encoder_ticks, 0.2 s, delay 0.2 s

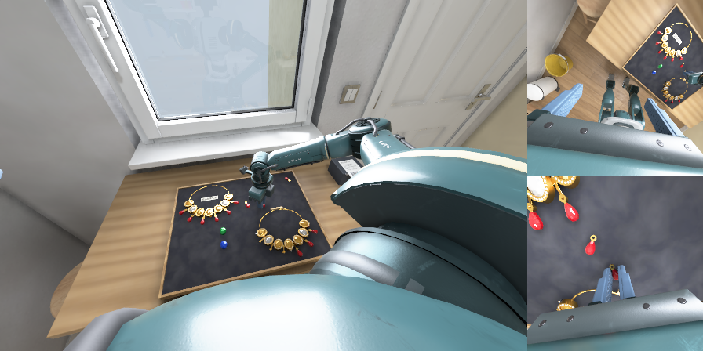R joints 66 58 -96 96 -107 65 17, 430 -319 833, 1 -1 -100, 42 -91 1, 12. L joints 136 37 -104 100 -52 98 -119, 389 150 1276, 0 0 -100, 0 -100 0, 110. Torso joints 471. Base. Head -39 44. Camera 93 -52 1402, 56 -46 -69, -63 -77 0
2799,2712,956,3136,832,2791,2240,12,3595,2473,865,3190,1455,3168,699,110,471,0,0,2048,1600,2548

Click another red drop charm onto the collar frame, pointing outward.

2799,2713,956,3137,832,2791,2240,28,3595,2473,865,3189,1455,3168,698,110,471,0,0,2048,1601,2548
